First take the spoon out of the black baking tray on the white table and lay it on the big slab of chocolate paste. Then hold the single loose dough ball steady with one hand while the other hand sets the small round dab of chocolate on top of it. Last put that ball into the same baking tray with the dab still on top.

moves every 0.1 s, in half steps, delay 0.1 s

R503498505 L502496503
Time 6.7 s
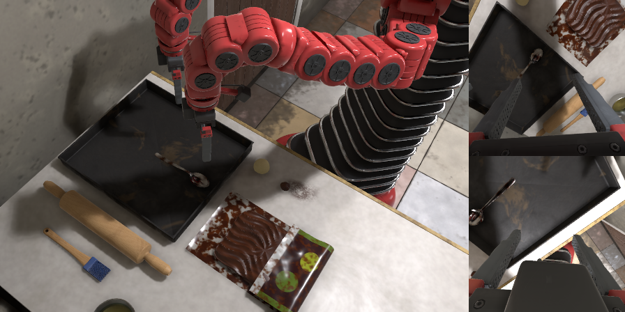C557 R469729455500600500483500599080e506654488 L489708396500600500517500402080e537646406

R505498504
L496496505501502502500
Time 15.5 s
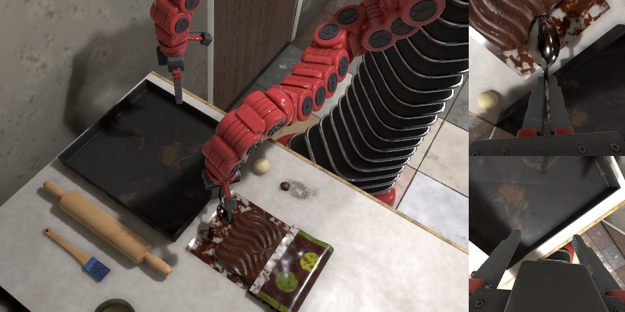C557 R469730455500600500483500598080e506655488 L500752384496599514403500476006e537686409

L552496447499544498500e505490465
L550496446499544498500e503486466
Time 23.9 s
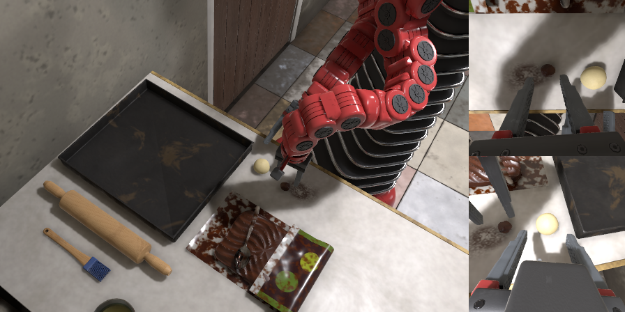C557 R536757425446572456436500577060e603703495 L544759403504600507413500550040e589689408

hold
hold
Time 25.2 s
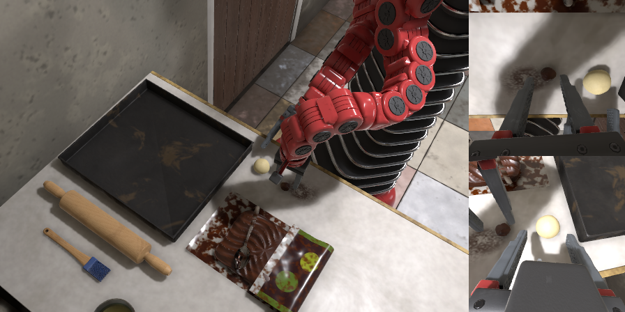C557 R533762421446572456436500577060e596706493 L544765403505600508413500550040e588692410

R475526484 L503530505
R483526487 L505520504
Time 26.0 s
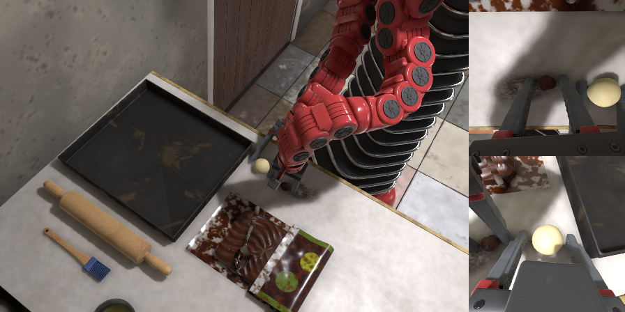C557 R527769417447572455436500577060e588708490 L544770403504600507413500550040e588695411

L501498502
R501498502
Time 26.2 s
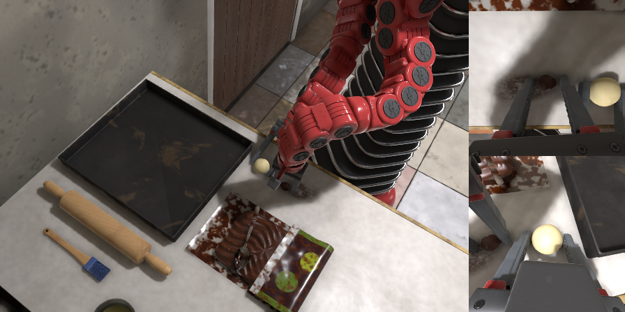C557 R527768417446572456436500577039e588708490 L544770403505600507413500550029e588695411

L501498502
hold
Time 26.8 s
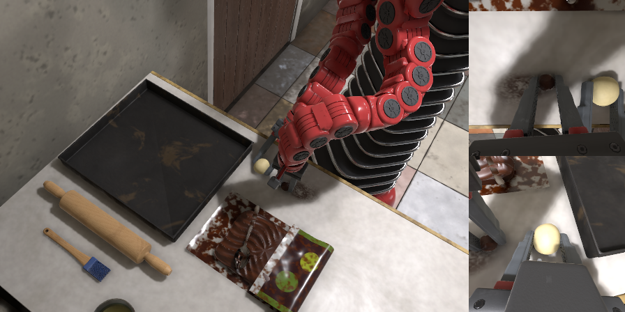C557 R527768417446572456436500577038e588708490 L544767403504600507414500550024e588694410

L483442519500518500500
L471450530500530500500
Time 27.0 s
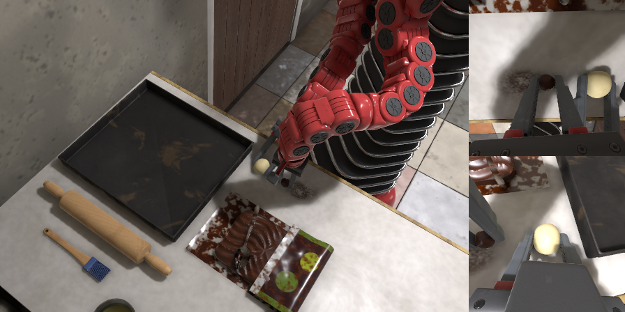C557 R527768417446572456436500577038e588708490 L543763405505600507416500554024e588691410

L461464536500536500500
L461476541502538499500
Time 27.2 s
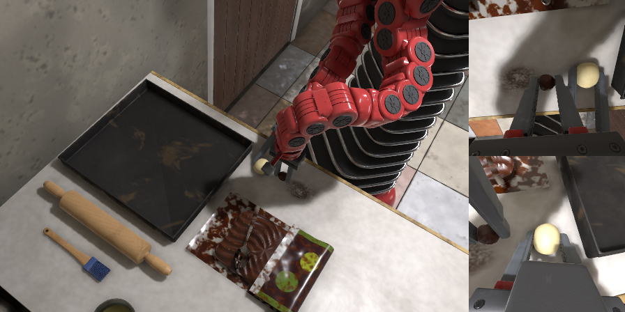C557 R527768417446572456436500577038e588708490 L539759407505600506422500563024e584690410

L461482541502534499500
L461488541502526499500
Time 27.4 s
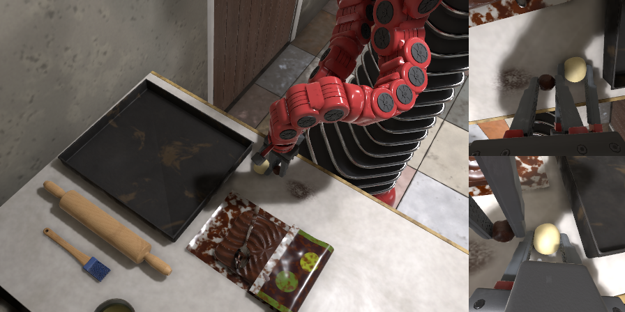C557 R527768417446572456436500577038e588708490 L536758411506600506430500571024e580690411

L461496541500518500500
L464500537500510500500e461500516
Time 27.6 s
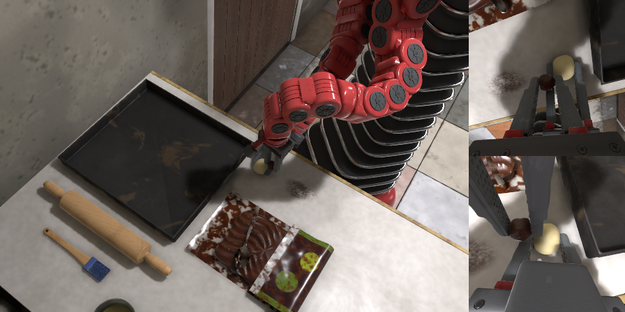C557 R527768417446572456436500577038e588708490 L532757414507600506434500575024e576690413

L471502530e469496511
L483500519
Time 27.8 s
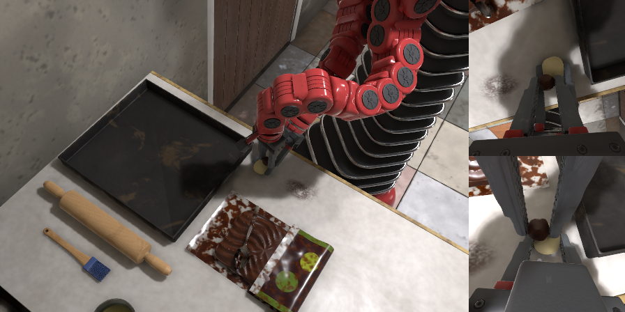C557 R527768417446572455436500577038e588708490 L529758417507600506436500577024e573690414

hold
hold
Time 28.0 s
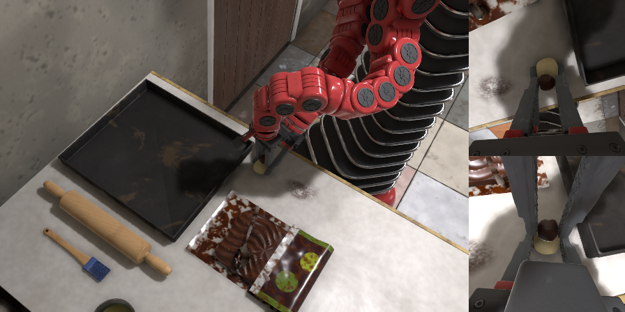C557 R527768417446572456436500577038e588708490 L528758418507600506436500577024e573690414

L501498502
hold
hold
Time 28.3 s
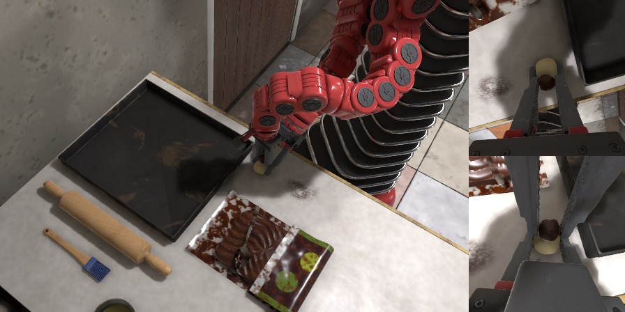C557 R527768417446572456436500577038e588708490 L528758418507600506436500577024e573690414

hold
hold
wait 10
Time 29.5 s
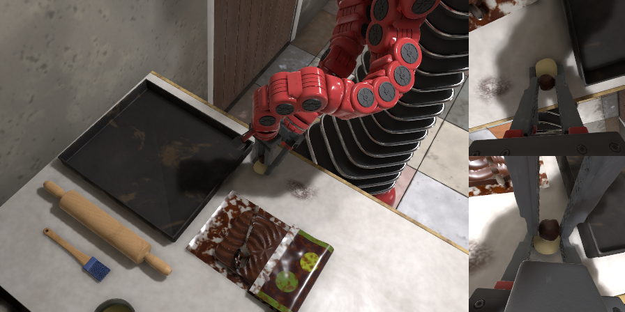C557 R527768417446572456436500577038e588708490 L528758418507600506436500577024e573690414

hold
hold
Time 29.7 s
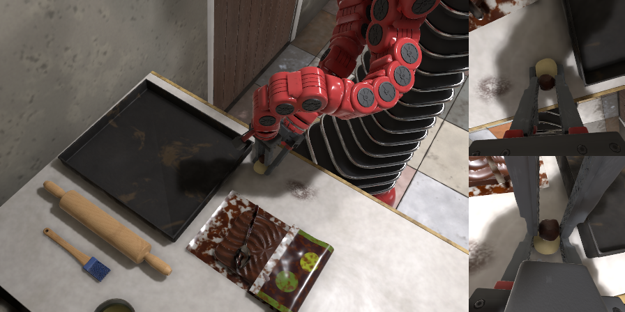C557 R527768417446572456436500577038e588708490 L528758418507600506436500577024e573690414

L501506502
L501512502
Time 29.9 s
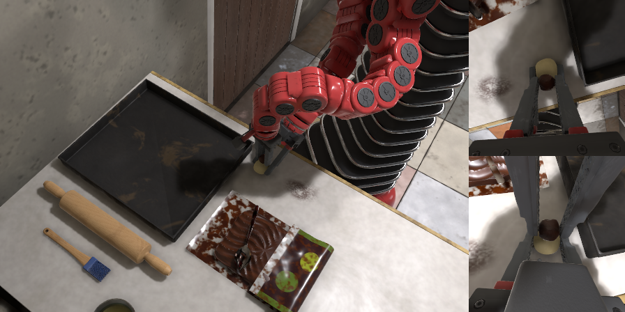C557 R527768417446572456436500577038e588708490 L528758418507600506436500577024e573690414

L499516503
L501514502
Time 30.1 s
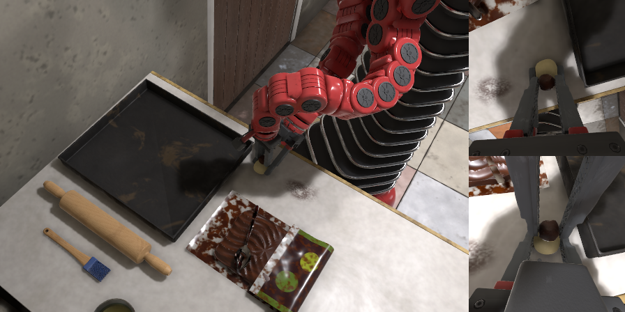C557 R527768417446572456436500577038e588708490 L528760418507600506436500577024e572691415

hold
L504502502500500500510
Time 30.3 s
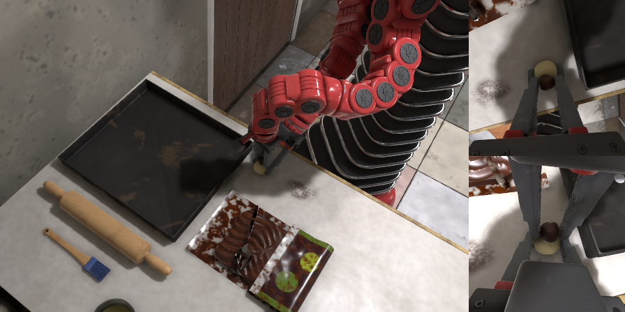C557 R527768417446572456436500577038e588708490 L528761418507600506436500577024e572691415

hold
hold
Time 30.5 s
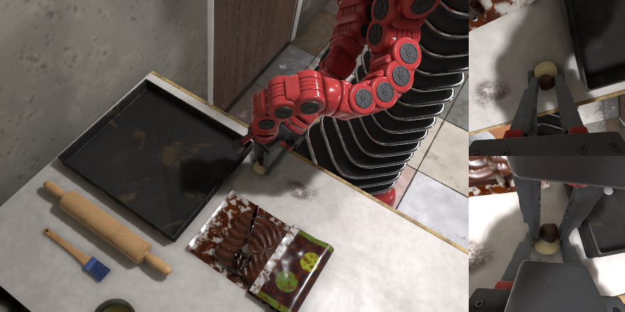C557 R527768417446572456436500577038e588708490 L528761418507600506436500577024e572691415

hold
hold
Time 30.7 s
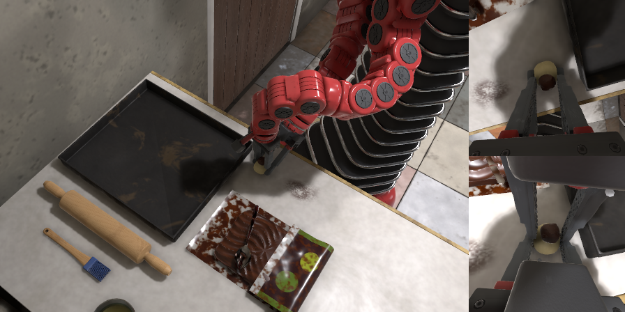C557 R527768417446572456436500577038e588708490 L528761418507600506436500577034e572691415

hold
L503478501498500501506
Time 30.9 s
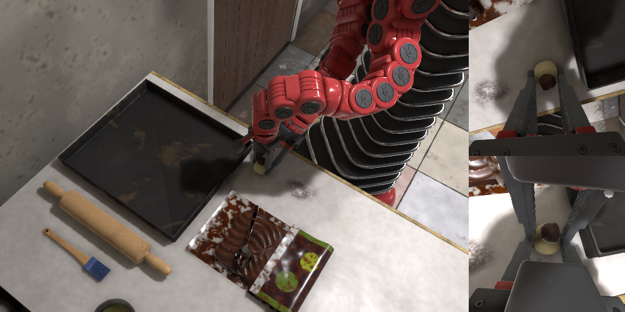C557 R527768417446572456436500577038e588708490 L528761418507600506436500577034e572691415

L504458495498498501500
L517448474500492500500
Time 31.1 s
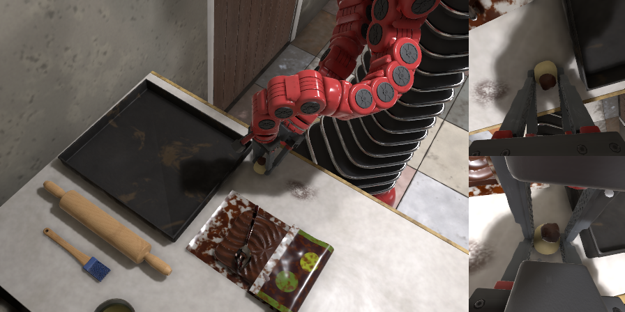C557 R527768417446572456436500577038e588708490 L528760418507600506436500577040e573690414

L530450448500486500500
L546458420500478500500
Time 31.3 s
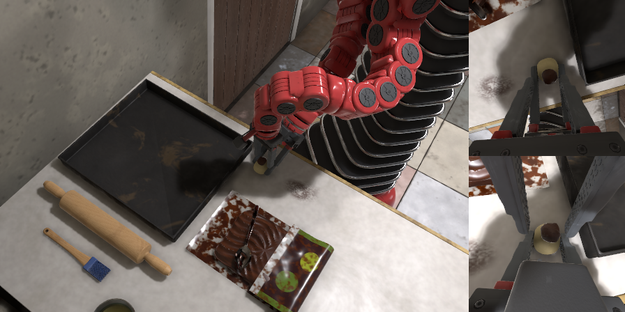C557 R527768417446572455436500577038e588708490 L530755416506600506434500575040e575687412

R501494502 L556462405500474500500
R501482502 L561468401502472499500
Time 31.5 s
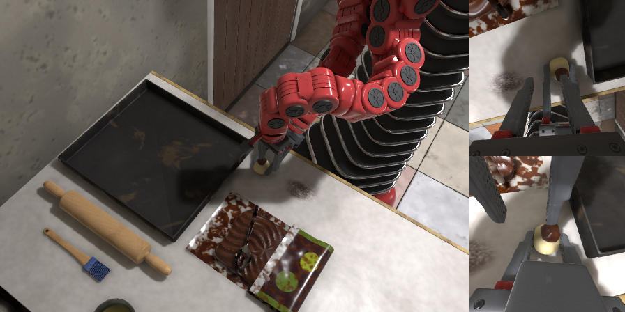C557 R527768417446572455436500577038e588708490 L533752408506600506429500570040e580685408

R501464502 L557470407502474499500
R501444502 L546476427499480498500
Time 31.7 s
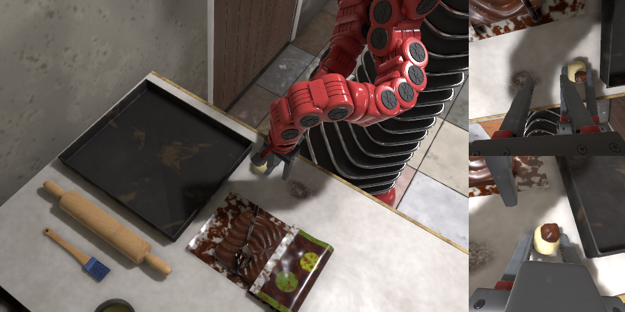C557 R527767417446572455436500577038e589707490 L539749399505600507423499564040e584682404

R498432504 L533482449497488499500
R476434511 L519488473497494499500
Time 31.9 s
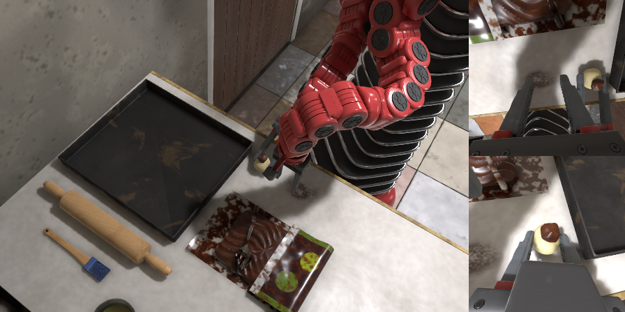C557 R527762417447572455436500577038e591704490 L543747392505600508419500559040e586681402

R453446518
R426466524 L502496499500498500500
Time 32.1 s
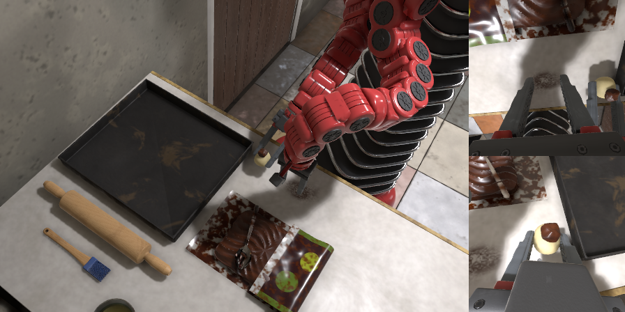C557 R525757418447572455436500577038e591702489 L544746390505600507418500558040e587680401

R411482530
R409494534
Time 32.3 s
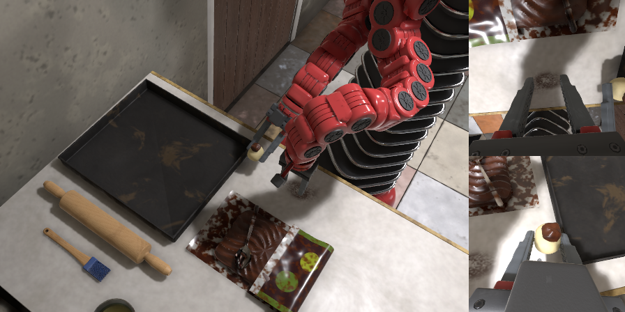C557 R518754420447572455436500577038e586702489 L544746390505600507418500557040e587680401

R409498534
R413504534
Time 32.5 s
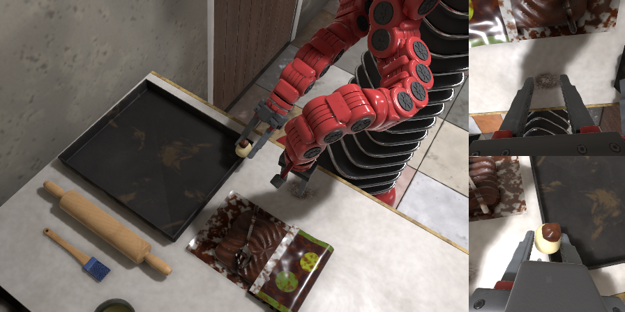C557 R510754423447572456436500577038e580702490 L544747390505600508418500557040e587680401

R421512531
R439524526
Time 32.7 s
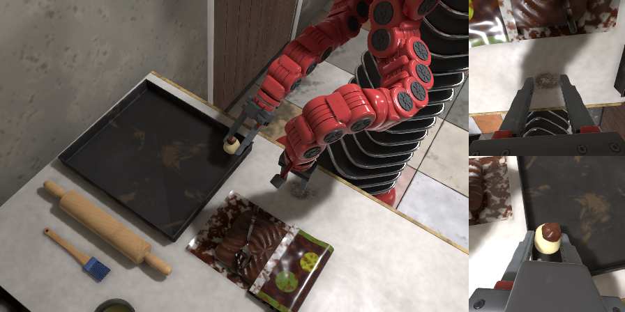C557 R502755426446572456436500577038e574703491 L544746390505600507418500557040e587680401

R454534520
R471536514
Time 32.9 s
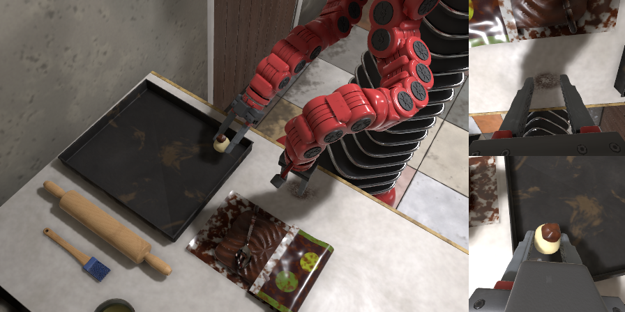C557 R497757428446572456436500577038e570704492 L544746390505600507418500557040e587680401

R484530509
R494516506
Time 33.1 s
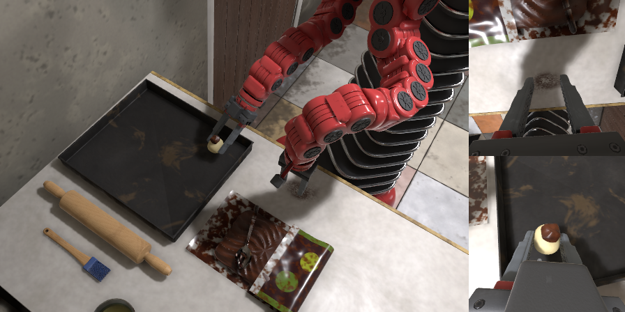C557 R494761429446572456436500577038e567705493 L544746390505600507418500557040e587680401

hold
hold
